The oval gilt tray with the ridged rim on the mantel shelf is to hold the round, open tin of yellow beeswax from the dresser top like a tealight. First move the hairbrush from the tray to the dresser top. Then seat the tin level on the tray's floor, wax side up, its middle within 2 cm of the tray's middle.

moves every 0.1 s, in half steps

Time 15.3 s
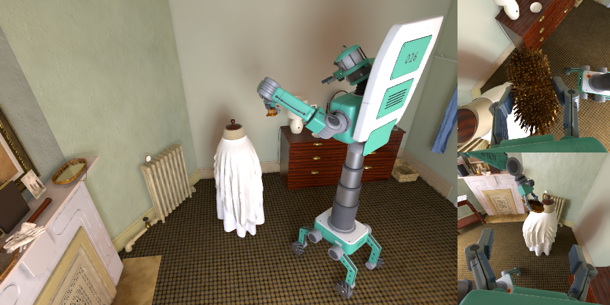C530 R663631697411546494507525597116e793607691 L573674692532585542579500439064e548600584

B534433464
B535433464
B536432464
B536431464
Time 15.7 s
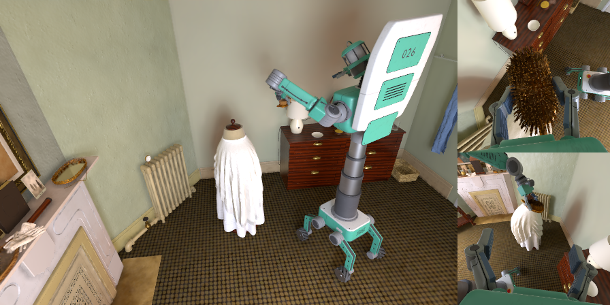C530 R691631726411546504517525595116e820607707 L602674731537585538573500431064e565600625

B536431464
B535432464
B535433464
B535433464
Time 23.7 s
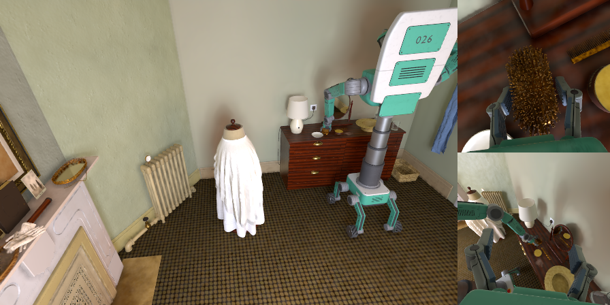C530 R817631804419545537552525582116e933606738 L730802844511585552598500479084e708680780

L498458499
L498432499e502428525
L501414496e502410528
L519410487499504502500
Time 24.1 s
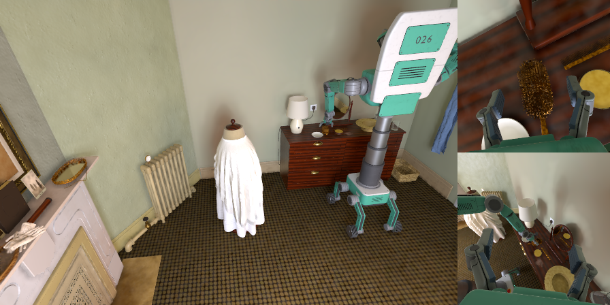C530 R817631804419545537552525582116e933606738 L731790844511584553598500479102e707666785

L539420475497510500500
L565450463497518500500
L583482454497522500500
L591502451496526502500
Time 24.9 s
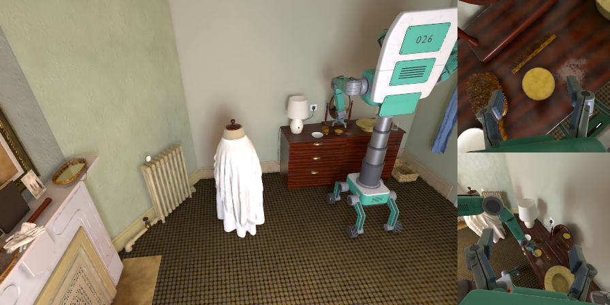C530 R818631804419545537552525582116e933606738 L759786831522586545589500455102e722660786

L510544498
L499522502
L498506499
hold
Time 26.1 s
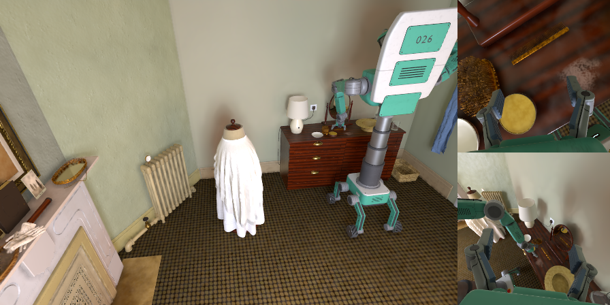C530 R817631804419545537552525582116e932606738 L757793829514587548596500473102e723667784

L479504485500462500500e505508497
L478502486499462502500e497512497
L477502484499462502500e494514498
L476504485500462500500e501512496
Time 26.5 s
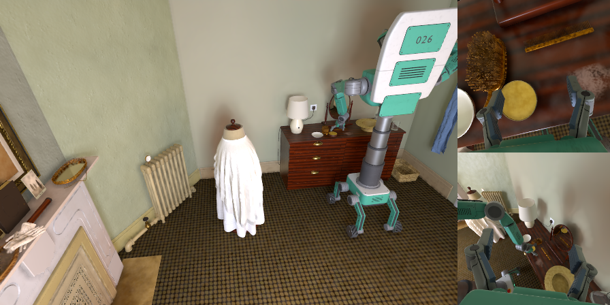C530 R817631804419545537552525582116e932606738 L752794826499587549600500501102e722669784

L479506488500464500500e509516495
L482516493500472500500
L487528494500482500500
L493530499
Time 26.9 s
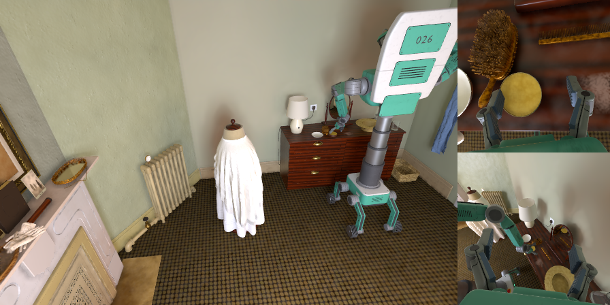C530 R818631804419545537552525582116e932606738 L749799825491587548598500519102e723674782

L496524502
L497516500
hold
hold
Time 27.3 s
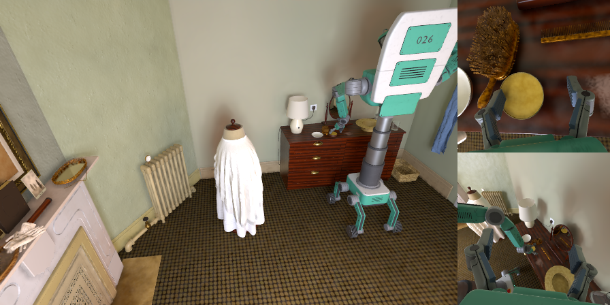C530 R818631803419545537552525582116e932606738 L748800825488587548598503520102e724676781

L503512500
L503508500
L503492500
L501476498501500493500
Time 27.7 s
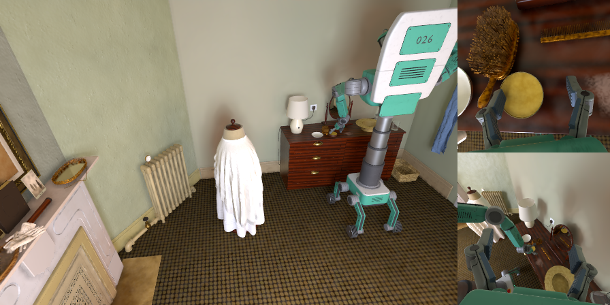C530 R817631804419546537552525582116e932606738 L749799825489587548598502519101e724676781

L495470496502488494500
L489474491501474496500
L489484488500466497500e507494501
L486488491500464500500
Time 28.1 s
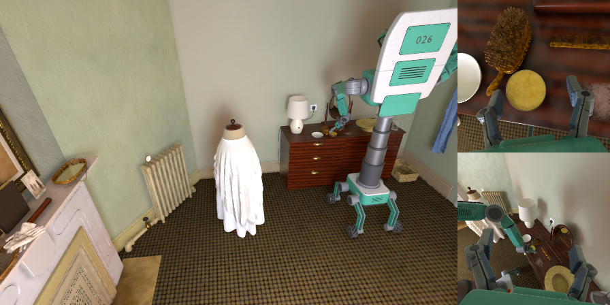C530 R817631804419545537552525582116e932606738 L747795824482587545593500537102e723672783

L488490490500464500500
L486492488498464499500
L485492487498464499500
L485492490500466500500
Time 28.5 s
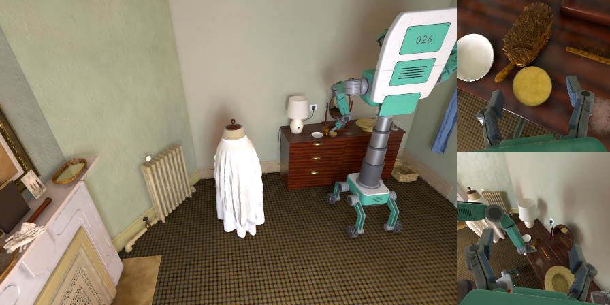C530 R817631804419545537552525582116e932606738 L744794822471588538580500560102e723672783

L488494490500474500500
L492494491500482500500
L495496496500490500500
L497496497
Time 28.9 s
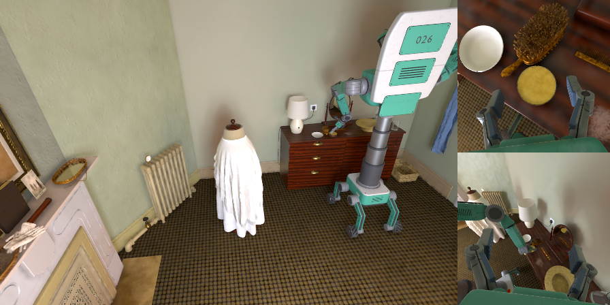C530 R817631804419545537552525582116e932606738 L743794821467588535572500569102e722673783

hold
hold
L500510500
L502522501
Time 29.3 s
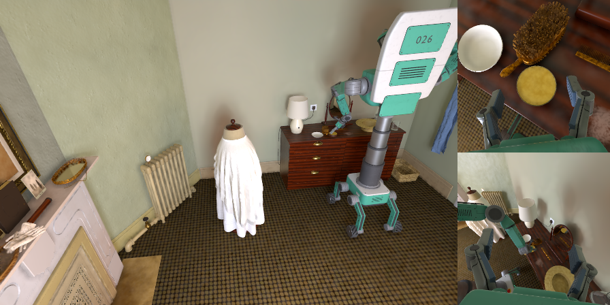C530 R817631804419545537552525582116e932606738 L743795821466588535572500569102e723674782

L500530500
L499526502501500498500
L497522500
L496518499
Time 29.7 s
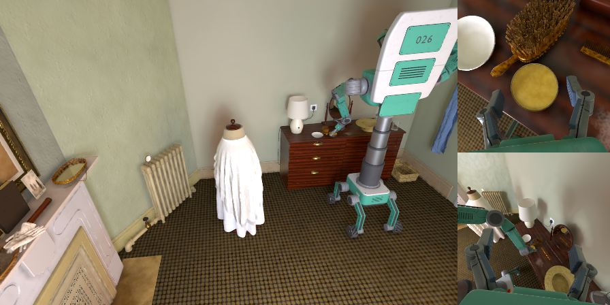C530 R817631804419545537552525582116e932606738 L743801822467588535572500569102e724680780

L496510499
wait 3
L498496499500500500460
L498496499500500500460
L498496499500500500460
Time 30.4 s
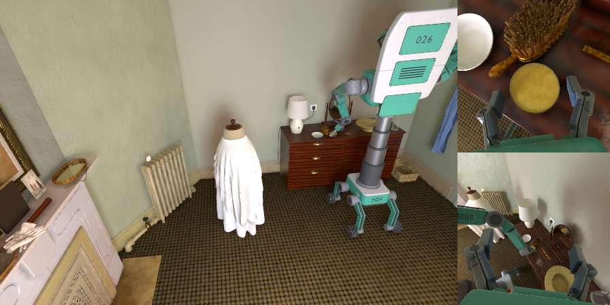C530 R817631804419545537552525582116e932606738 L743802822467588535572500569102e724682779

hold
L498496499500500500460
L498496499500498500460
L498498499500498500490
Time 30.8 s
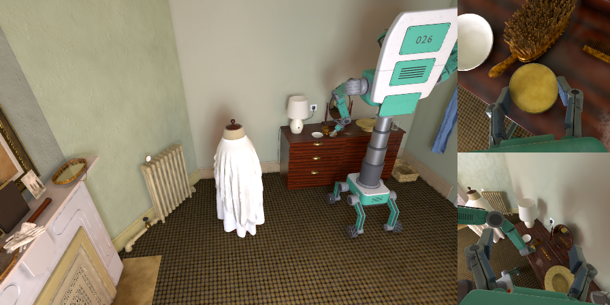C530 R817631804419545537552525582116e932606738 L743802822467588535572500569075e724682779

L500498497500500500490
L501488496500502500490
L501470493
L502442494
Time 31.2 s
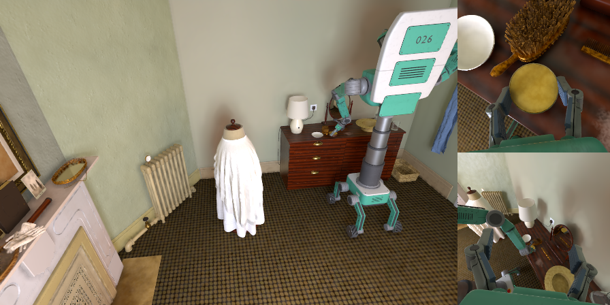C530 R817631804419545537552525582116e932606738 L743800822467588535572500569075e723679780

L505418491500504500500e494420529
L506402492500514500500e496402530
L504394495500524500500
L500392497500528500500
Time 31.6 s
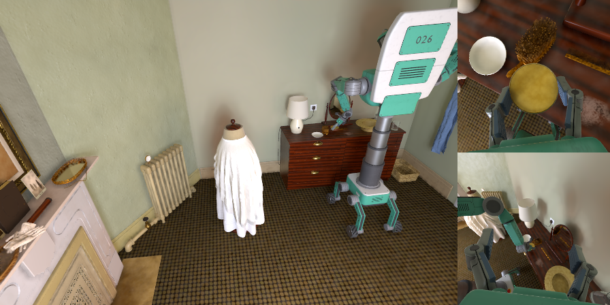C530 R818631804419545537552525582116e932606738 L745782821471588538578499562075e721660786

L496390502499526502500
L493392505499526502500
L491398508500530500500
L489402509500532500500e477404494
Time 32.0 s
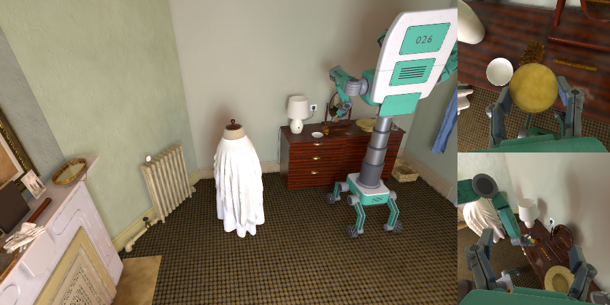C530 R817631804419545537552525582116e932606738 L744760822479588543589500545075e715638788

L488400511500534500500
L488396514500534500500
L487394512500534500500
L487394512500534500500e476402467
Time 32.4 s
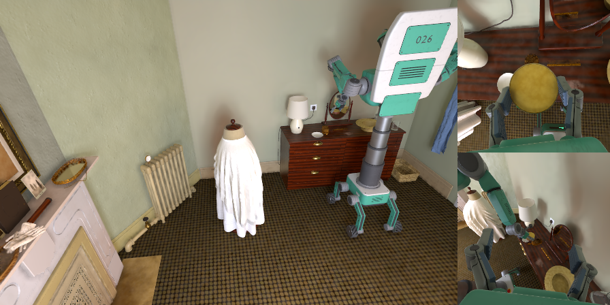C530 R817631804419545537552525582116e932606738 L742742824489588547597499524075e708617784

L486392514500532500500
L486392514500532500500
L486394514500532500500
L486394514500532500500e516408443
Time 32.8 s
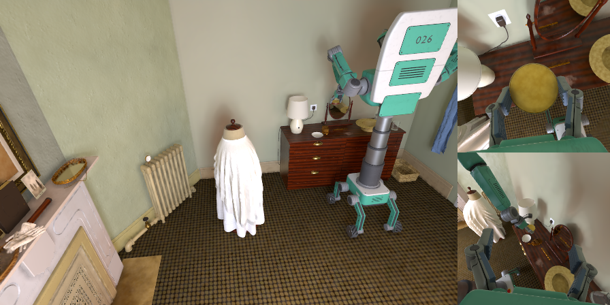C530 R817631804419545537552525582116e933606738 L739719828501588548600499500075e703597774

L487394512499532502500
L488394514500532503500
L490392515502532501500
L490392515503530500500e637450427
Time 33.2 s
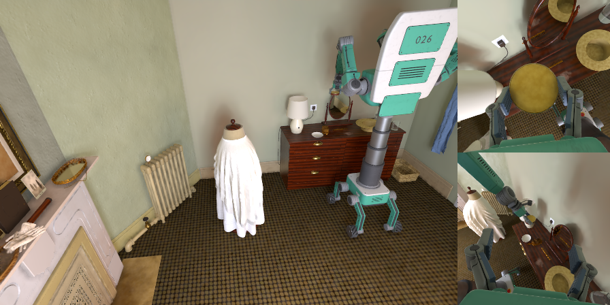C530 R817631804419546537552525582116e933606738 L736695832513588546596500474075e721577758

L490394512500530500500e565466445
L485414506497526500500e508476465
L482436506498520499500e498484477
L489460504501512498500e501494490
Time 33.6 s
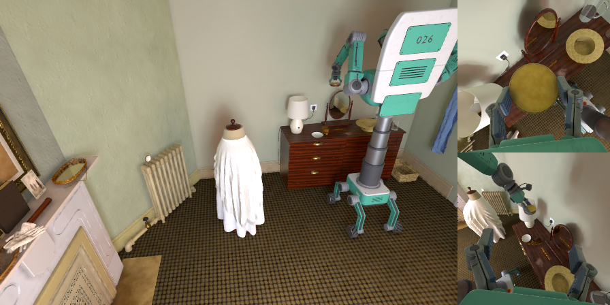C530 R818631804419545537552525582116e932606738 L735677834521588543590500456075e728571748

L494480500e504500498
L500492497500502500500e505502504
hold
L500498497
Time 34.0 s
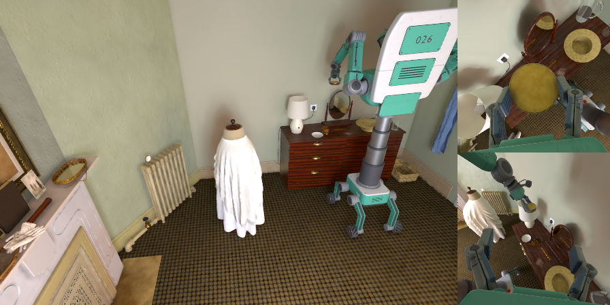C530 R817631804419545537552525582116e932606738 L734675834522588542589500454075e728570748

hold
B498503501
B496508503
B493512505
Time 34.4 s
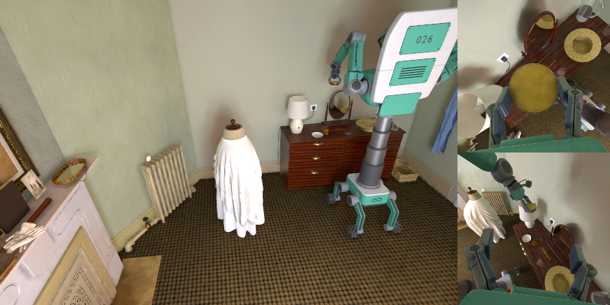C530 R817631804419545537551525582116e931606738 L733675834522588542589500454075e726570747

B491516506
B489520508
B487524510
B484528511
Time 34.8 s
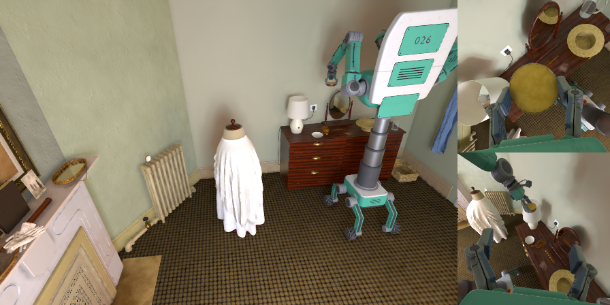C530 R806631799418545535549525583116e922605737 L722675827521588543590500456075e716570740

B482531512
B481534514
B479537516
B476541517
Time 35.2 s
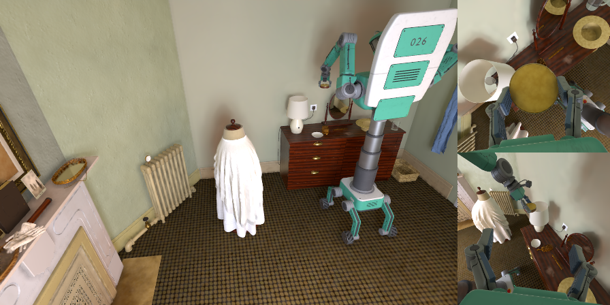C530 R791631792417545532547525585116e907605733 L706675817520588544591500459075e701570728

B474544518
B473547519
B471550520
B469553521
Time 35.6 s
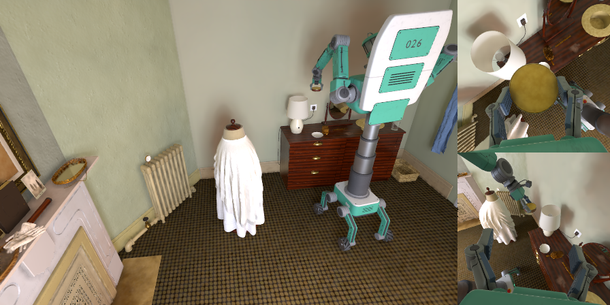C530 R765631777415545527541525588116e886605726 L678675798517588545594500465075e681570711

B468555522
B467557523
B465559524
B464561525
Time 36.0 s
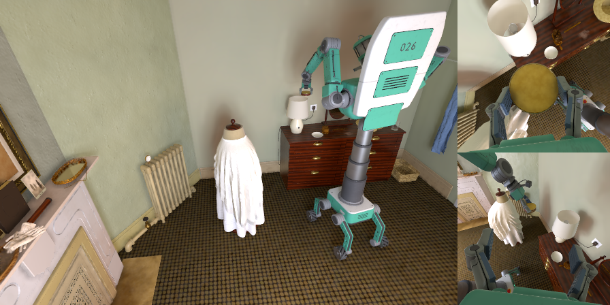C530 R740631762414546522536525590116e862605717 L653675777514588546596500470075e658570688

B463563526
B463564526
B462565527
B461566527
